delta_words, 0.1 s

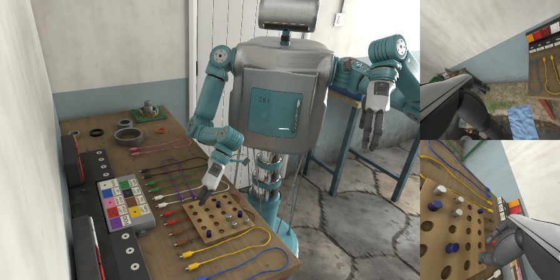R -4 670 799, -34 94 8, -30 -3 -95, 13, tips 15 27 125, 16 67 125, 6 43 74. L 413 363 705, 0 100 0, 30 0 95, 96, tips 15 12 123, 21 -106 124, 4 -106 125. Base. Camera 1578, 1 49 87, 100 -3 0

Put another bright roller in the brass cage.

R right 47 down 2 near 26 ccw 4 close 1t500500500i500500500m500500500 L right 0 B500500500
